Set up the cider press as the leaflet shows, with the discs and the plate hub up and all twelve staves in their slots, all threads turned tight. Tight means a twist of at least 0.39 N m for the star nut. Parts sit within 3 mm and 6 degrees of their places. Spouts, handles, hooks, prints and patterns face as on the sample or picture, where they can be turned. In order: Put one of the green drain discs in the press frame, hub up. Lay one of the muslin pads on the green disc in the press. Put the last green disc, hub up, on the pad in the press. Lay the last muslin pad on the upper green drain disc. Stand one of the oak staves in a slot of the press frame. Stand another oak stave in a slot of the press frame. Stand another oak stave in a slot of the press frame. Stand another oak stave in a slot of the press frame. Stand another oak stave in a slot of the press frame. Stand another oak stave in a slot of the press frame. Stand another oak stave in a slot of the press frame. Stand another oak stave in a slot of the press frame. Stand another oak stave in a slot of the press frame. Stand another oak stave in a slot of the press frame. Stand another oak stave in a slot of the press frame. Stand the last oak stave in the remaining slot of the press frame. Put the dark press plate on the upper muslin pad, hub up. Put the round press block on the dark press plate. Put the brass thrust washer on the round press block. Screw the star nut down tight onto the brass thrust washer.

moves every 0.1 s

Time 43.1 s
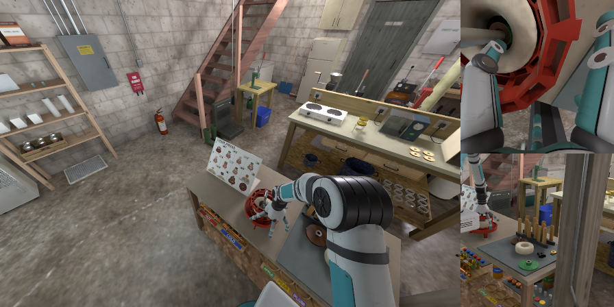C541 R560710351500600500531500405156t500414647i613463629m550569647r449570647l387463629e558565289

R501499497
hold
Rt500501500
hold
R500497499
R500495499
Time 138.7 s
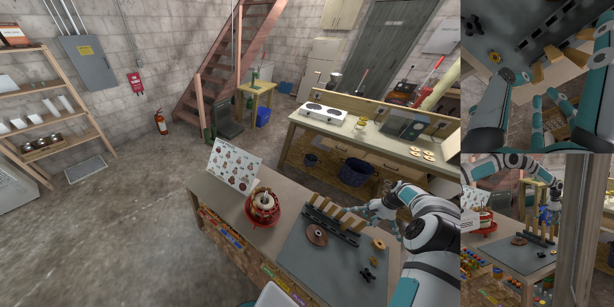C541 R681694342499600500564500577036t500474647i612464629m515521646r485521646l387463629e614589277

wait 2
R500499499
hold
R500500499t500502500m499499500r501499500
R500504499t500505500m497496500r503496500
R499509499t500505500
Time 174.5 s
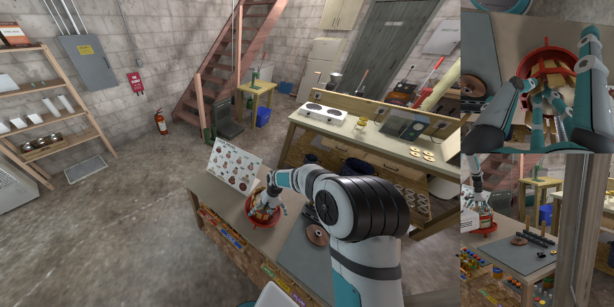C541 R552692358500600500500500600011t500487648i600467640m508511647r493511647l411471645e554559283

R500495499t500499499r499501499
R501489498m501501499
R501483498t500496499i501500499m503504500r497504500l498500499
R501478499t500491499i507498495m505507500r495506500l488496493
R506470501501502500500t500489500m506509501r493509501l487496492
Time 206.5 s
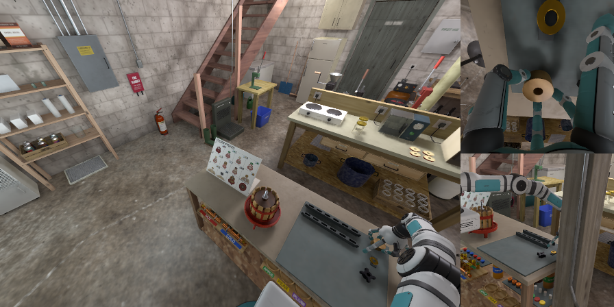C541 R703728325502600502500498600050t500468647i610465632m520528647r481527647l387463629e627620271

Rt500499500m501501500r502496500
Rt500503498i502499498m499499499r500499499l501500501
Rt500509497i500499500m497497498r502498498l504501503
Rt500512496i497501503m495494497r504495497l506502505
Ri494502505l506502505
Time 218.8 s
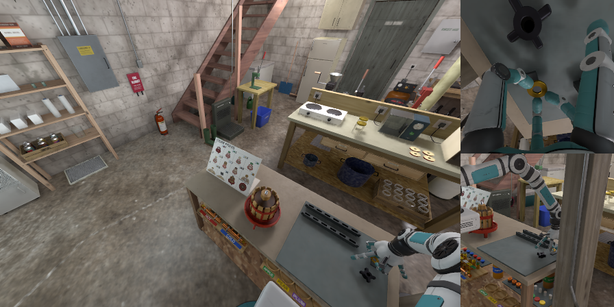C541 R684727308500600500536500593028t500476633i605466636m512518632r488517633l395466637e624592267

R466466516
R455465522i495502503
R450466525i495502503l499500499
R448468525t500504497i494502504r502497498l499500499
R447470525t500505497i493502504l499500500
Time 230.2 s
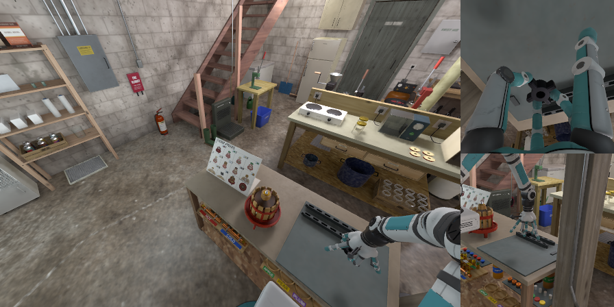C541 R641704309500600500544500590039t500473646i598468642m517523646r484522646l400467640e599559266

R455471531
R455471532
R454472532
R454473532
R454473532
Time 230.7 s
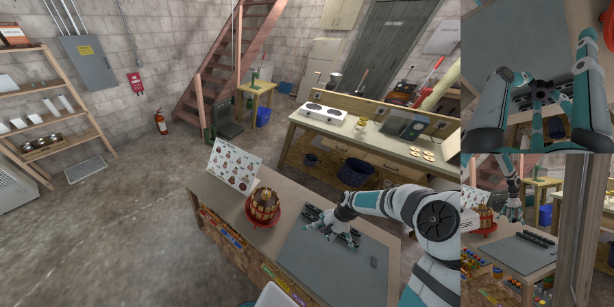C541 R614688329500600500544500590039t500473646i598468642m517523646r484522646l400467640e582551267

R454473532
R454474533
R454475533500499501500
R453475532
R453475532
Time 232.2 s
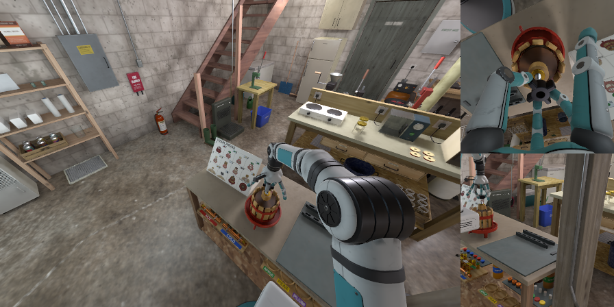C541 R552666374500600500543500590039t500473646i598468642m517523646r484522646l410470644e554558282

R501503498
hold
hold
hold
R500500498
R500502498
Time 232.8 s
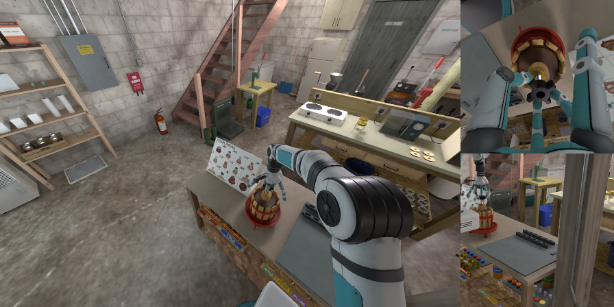C541 R552668374500600500543500590039t500473646i598468642m517523646r484522646l410470644e554558283

R499503497
R499503497
R500504497
R500504497
R500504498
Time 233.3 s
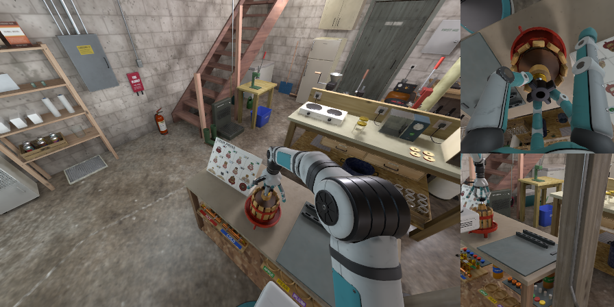C541 R552670373500600500543500590039t500473646i598468642m517523646r484522646l410470644e554558283

R500504498
R500504498
R500504498
R500504499500499500500
R500498499500500500500
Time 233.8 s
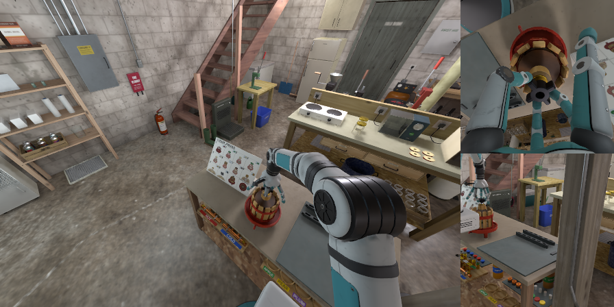C541 R552672374500600500542500591039t500473646i598468642m516522645r484522646l410470645e554559284

hold
hold
hold
hold
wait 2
R498499499500521500500
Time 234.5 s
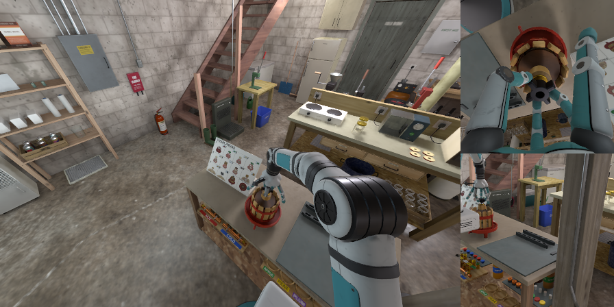C541 R552672373500600500543500590039t500473646i598468642m516522645r484522646l410470645e554559284

R497500499500543500500
R497500500500551500500
R497500501500551500500
R498500502500552500500
R498499502500553500500m493493497r508493496l501501501
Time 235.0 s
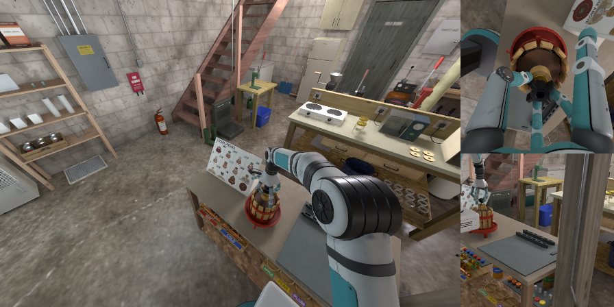C541 R550672374500600500597500524039t500473646i598468642m517522645r484522646l410470645e553560285

R499499502501554500500
R500500503501554500500
R501500503500553500500
R502500502500551501500
R501500501501534501500
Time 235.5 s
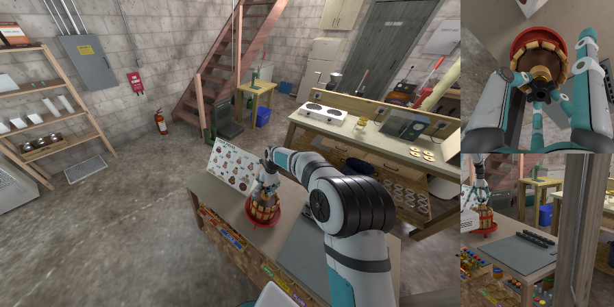C541 R551672376500600500573500432039t500473645i598468642m517523646r484523646l411471645e554562286

R501499500501513500500t500510496m492492496r507491495
R500499499
hold
R500498499500500500500
hold
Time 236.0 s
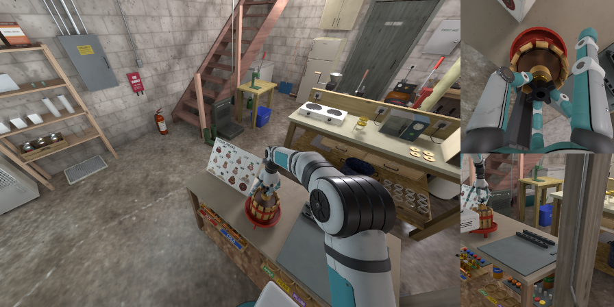C541 R551672377500600500564500423039t500473646i598468642m517523646r484523646l411471645e553562286

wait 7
R500499499t500505498i501500499m496496498r504495498
R500500499t500501500i501500500m500499500r501500500
Rt500499500m500501500r500501500
Rm500501500r500501500
Rt500499500m500501500
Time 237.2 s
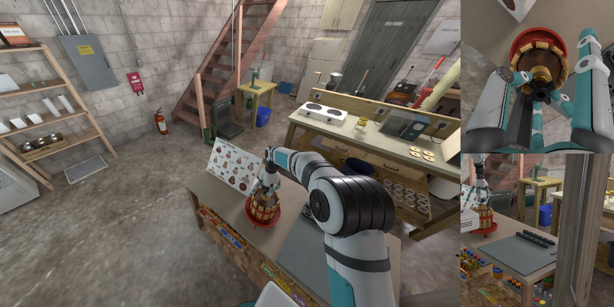C541 R551672377500600500565500424043t500472646i598469641m518525646r483525647l411471645e554562286

R500499498t500498500i499500501m501501500r499500500
R500497497t500495500i500500501m503504500r497504500l498499499
R499494496500498501500t500491500i507497495m506507500r494508499l488496493
R492495495500491501500t500488500m507509500r493510499l484494490
R485497491500483500500t500487500i512496491m507510500r493510500l483494489
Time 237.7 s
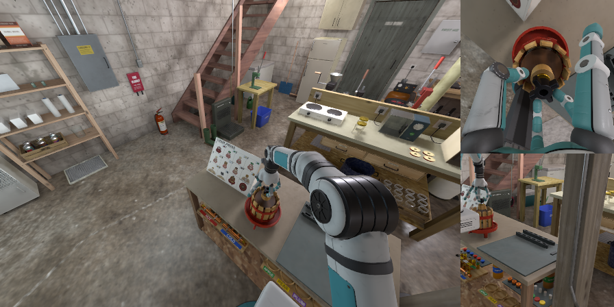C541 R548671375499600500571500430063t500461646i603466638m523532646r477532646l399467639e553561285

R482499482500479499500t500487500m507510500r493509500l488496491
R483499474500479500500i507498494m505507500r494507501l492497493
R480499475500479501500i504499497m501504499l495498495
R478499483500479500500i504499496r498502500
R480499495500479500500i503499497
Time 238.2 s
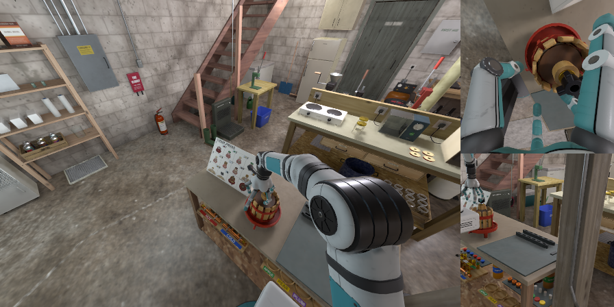C541 R538671366500600500593500463087t500451646i611464631m531545646r471540647l388463630e549555280

R484499505500479500500m498497500l499500499
R493499512500478500500l499500499
R504501516500478501500m505496501
R517501514500479501500
R526501509500479501500m506501501
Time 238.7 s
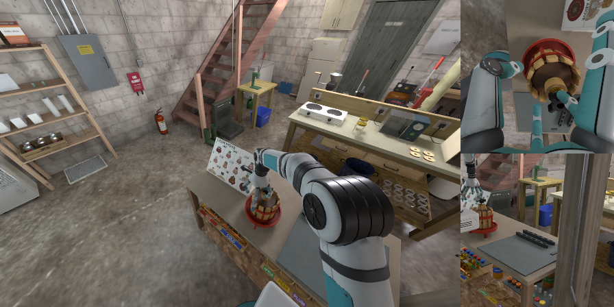C541 R539671372500600500600500503082t500450646i613463629m528538646r471540646l387463629e548559283

R530500499500478500500
R531499489500478500500m504503501
R527499480500479500500m502504501
R521499473500479500500
R512499470500479500500m499503500
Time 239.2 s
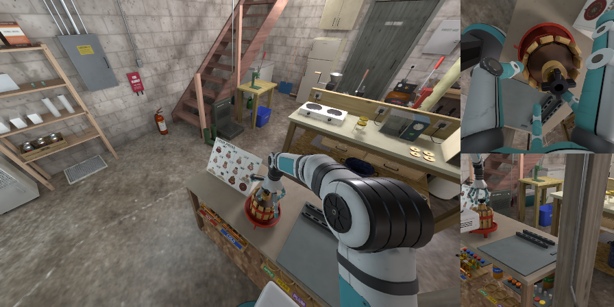C541 R552672364500600500591500542087t500450646i613463629m535542647r470540646l387463629e554554279

R502499471500479500500m496501499
R493500478500479500500m495499499
R487500486500479500500m495497499
R485500498500479500500m498495500
R485499509500479500500m501496500
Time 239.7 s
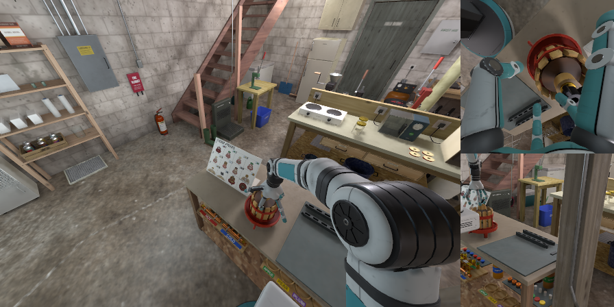C541 R548672358500600501568499574080t500450646i613463629m522540645r470540646l387463629e553550274

R493500519499478500500m505500501
R503501524499478500500m507502501
R515501524500479500500m508503501
R524500521500479500500m507503501
R530499513500479500500m505505501
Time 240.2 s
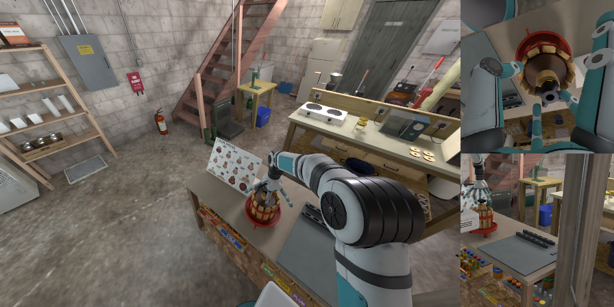C541 R554672369500600500533500594084t500450646i613463629m532538646r470540646l387463629e554556281

R533499504500479500500
R531499494500479500500
R525499487500479500500m498502500
R515499482501479500500m496500500
R505500480501479500500m495497500
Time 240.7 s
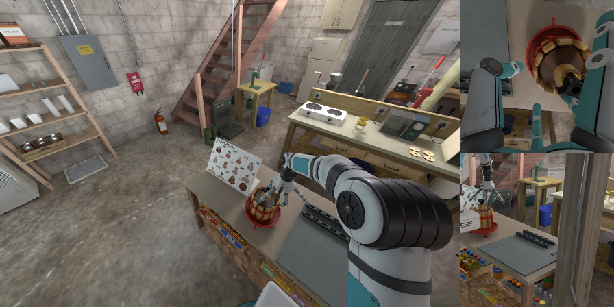C541 R566673364499600501494499600088t500450646i613463629m530548647r471540646l387463629e560555279

R494499483500478499500m497494500
R485500490499478499500m499494500
R480501501499478500500m503498500
R479502513499478500500m506501500
R485501524500478500500m507503501
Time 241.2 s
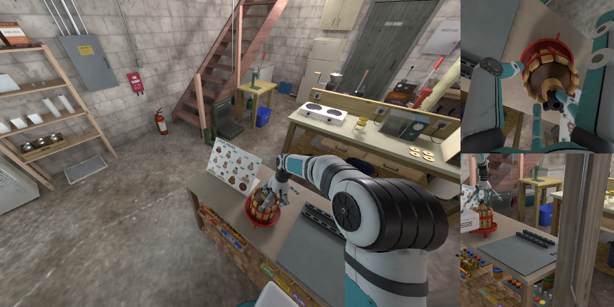C541 R559673365500600500455500589081t500450646i613463629m527537646r470540646l387463629e558554279

R492500530500479500500m507504501
R502499531500479500500
R512499529501479500500m502505500
R520499522501479500500m500504500
R524499514501479500500m498503500
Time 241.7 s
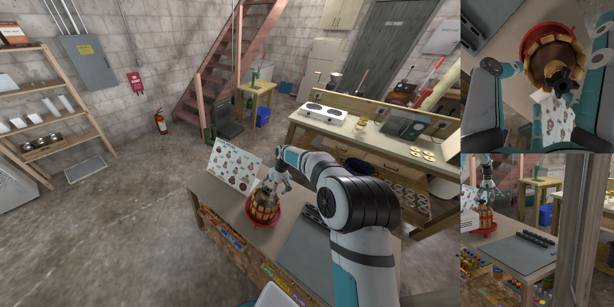C541 R563673379500600500426500567087t500450646i613463629m535542647r471540646l387463629e559564288

R523499504501479500500m496501500
R519500495500479499500m495498500
R511499487500479499500m497495499
R501500482500478500500m499494499
R488501482500478500500m503497500
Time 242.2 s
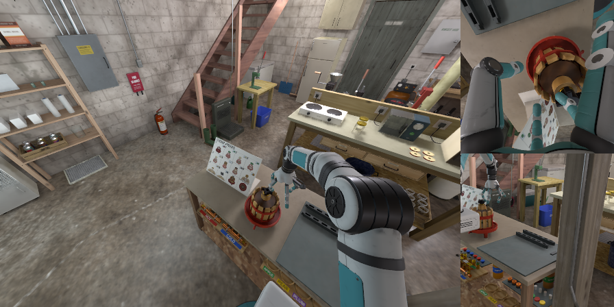C541 R570673377499600500404499529081t500450646i613463629m524539645r471540646l387463629e562563287

R478501487500478499500m506500501
R471501498500478499500m507502501
R469500507500479500500m507503501
R473500517500479500500m505504501
R479500524500479500500m503505501
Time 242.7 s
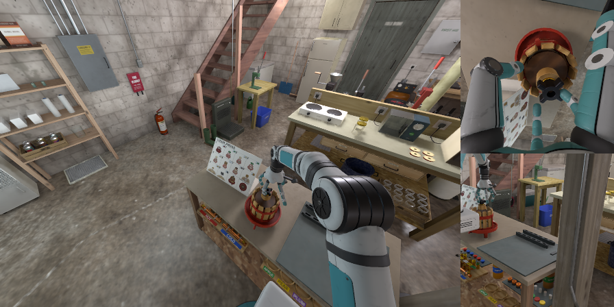C541 R557674381500600500401500489084t500450646i613463629m534539646r470540646l387463629e557564288

R488500528500479500500m501504501
R494499528501479500500m499502501
R487499522501479500500m496500500
R477498513501479500500m495499500
R475498494500479500500m495498499
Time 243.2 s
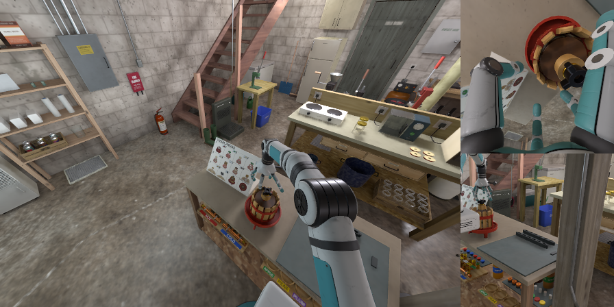C541 R548674392500600500413500451086t500450646i613463629m532543647r470540646l387463629e553575296

R480498475500479501500
R492498466501479501500
R503498466501480500500m499499500
R514500472500480500500
R519501479499480500500
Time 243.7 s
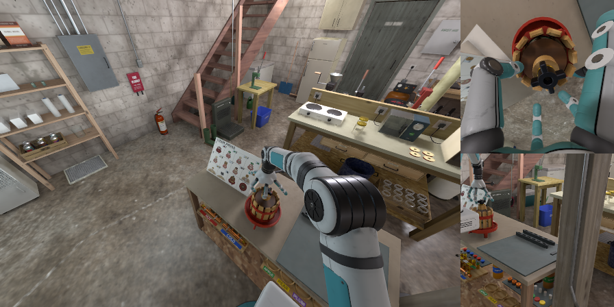C541 R548674377500600500439500421084t500450646i613463629m529541647r471540646l387463629e552563288

R514501488499488500500
R505499495500496500500
hold
hold
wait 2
Rt500503500m498497500r502498500
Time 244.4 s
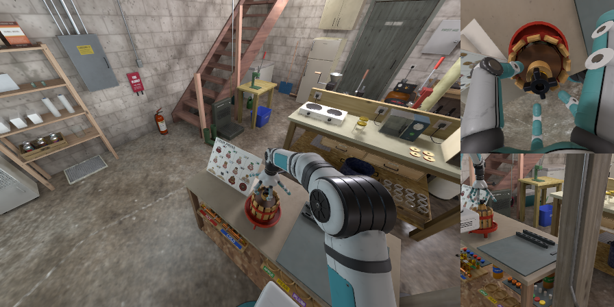C541 R550674375500600500445500417083t500450646i613463629m529541647r471540646l387463629e553561286

Rt500506500m496494500r504495500
Rt500509500m494492500r506492500
Rt500511500m493491500r507491500
Rt500511500m493490500r507491500
Rt500511500m493490500r507491500
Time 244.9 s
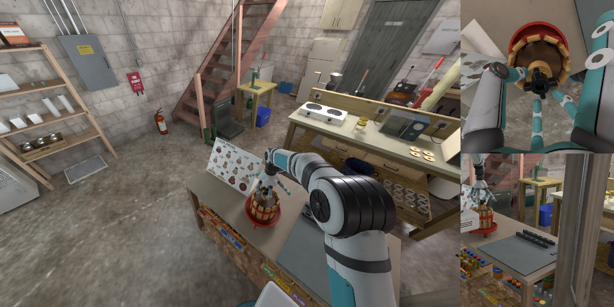C541 R550674375500600500444500417056t500464646i613463629m521529647r479530646l387463629e553561286

Rt500501500m499498500r501499500
Rt500508497i497501503m495493497r505493497l502501502
Rt500501500i500500499m499498500r501499500l500500501
Rt500503501m498496501r502497501
Rt500501502i502499498m499499501
